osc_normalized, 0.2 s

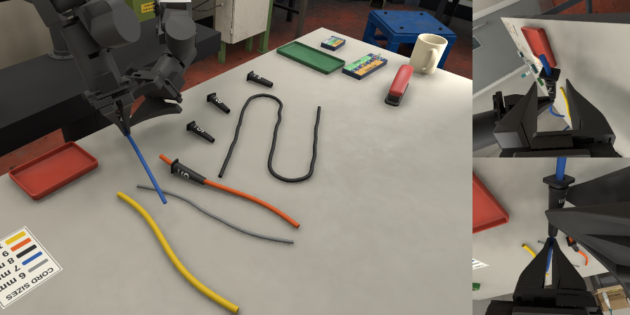R 420 -174 68, 45 1 -89, 38 91 20, 6. L 369 -140 57, 14 -89 -44, 25 46 -85, 43. Camera 914 -521 497, -43 63 -64, 79 61 6

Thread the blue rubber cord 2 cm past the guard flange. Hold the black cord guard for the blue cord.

[-0.006, -0.001, -0.003, -0.002, 0.007, 0.000, 1.00, 0.000, 0.000, 0.000, 0.000, 0.000, 0.000, -0.14]
